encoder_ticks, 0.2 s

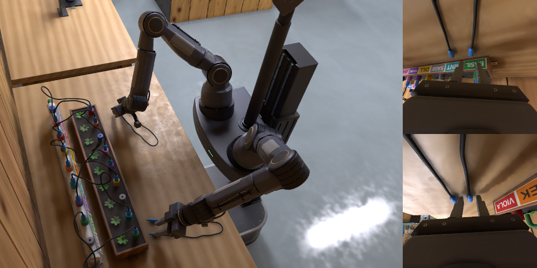R joints 11 49 14 112 85 -67 -31, 465 -312 21, 19 -61 -77, 95 30 0, 29. L joints 53 35 32 114 -13 3 -50, 503 306 55, 58 -27 -77, 43 90 1, 28. Torso joints 501. Base. Camera 767 863 1326, -35 -54 -76, -90 41 13
2173,2604,2212,3318,3015,1290,1691,29,2654,2448,2415,3348,1895,2086,1476,28,501,0,0,2048

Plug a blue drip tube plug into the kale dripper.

2173,2615,2208,3314,3008,1293,1698,29,2654,2448,2414,3348,1895,2086,1476,28,501,0,0,2048
